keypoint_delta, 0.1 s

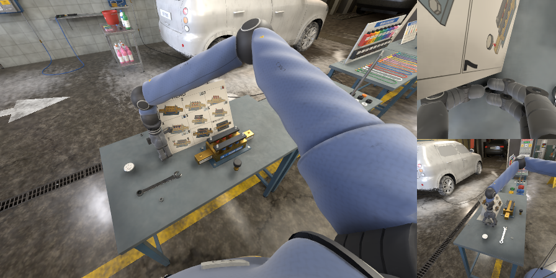R -247 692 538, 0 100 0, 61 0 -79, 3, tips 0 -15 158, 15 11 160, -15 10 160. Base. Head -15 46. Camera 696, 0 72 69, 100 0 0

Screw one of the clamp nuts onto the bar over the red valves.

R501492500502501497496501504t500504497i500496498m500496498
